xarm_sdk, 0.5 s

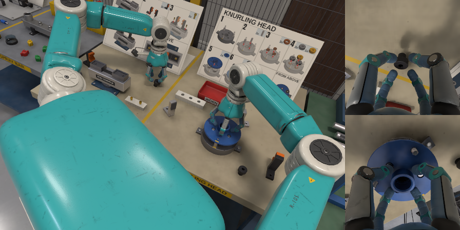R 469 41 78, 0 -1 -100, -90 -44 1, 46, tips 0 -30 124, 29 0 123, 0 29 123, -30 0 123. L 459 400 47, 1 0 -100, -10 99 0, 31, tips 0 23 123, 21 0 123, 0 -22 123, -22 0 123. Base. Camera -79 -217 681, 52 47 -72, 76 -64 13
right.set_servo_cartesian([469.3, 41.0, 78.4, 179.5, -0.4, -63.8])
right.set_gripper_position(309)
right.move_thumb(0.0, -29.8, 123.5)
right.move_index(29.3, 0.0, 123.3)
right.move_middle(0.0, 29.5, 123.1)
right.move_ring(-29.6, 0.0, 123.2)
left.set_servo_cartesian([458.6, 399.7, 47.1, -180.0, 0.5, -174.3])
left.set_gripper_position(210)
left.move_thumb(0.0, 22.7, 122.7)
left.move_index(21.4, 0.0, 123.0)
left.move_middle(0.0, -21.8, 122.8)
left.move_ring(-21.7, 0.0, 123.1)
base.move(0.0, 0.0, 0.0)

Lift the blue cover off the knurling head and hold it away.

right.set_servo_cartesian([469.1, 41.4, 78.8, 179.8, 0.0, -63.8])
right.set_gripper_position(316)
right.move_thumb(0.0, -30.1, 123.6)
right.move_index(30.0, 0.0, 123.6)
right.move_middle(0.0, 30.3, 123.3)
right.move_ring(-30.5, 0.0, 123.4)
left.set_servo_cartesian([457.4, 399.7, 130.8, -179.9, 0.5, -198.1])
left.set_gripper_position(312)
left.move_thumb(0.0, 29.9, 122.6)
left.move_index(30.7, 0.0, 123.0)
left.move_middle(0.0, -30.0, 122.7)
left.move_ring(-30.2, 0.0, 123.1)
base.move(0.3, 0.0, 0.0)
